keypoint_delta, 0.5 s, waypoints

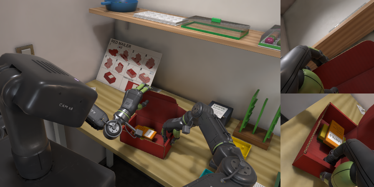R 165 666 744, 0 100 1, -84 -1 54, 3, tips 15 38 124, 23 55 126, 7 56 124, -10 42 56, -22 42 51. L 59 488 832, 57 21 79, -9 98 -19, 43, tips 15 -18 124, 24 -77 126, 6 -75 126, -10 -40 66, -21 -40 59. Base. Camera 715, 3 50 87, 100 -6 0

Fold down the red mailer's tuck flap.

R500512500497500501504500496t506540477i496478489m497481489r500500500l500500500 L496491498492530481500544495t500500500i500505499m500500500r500500500l500501501 B500500500
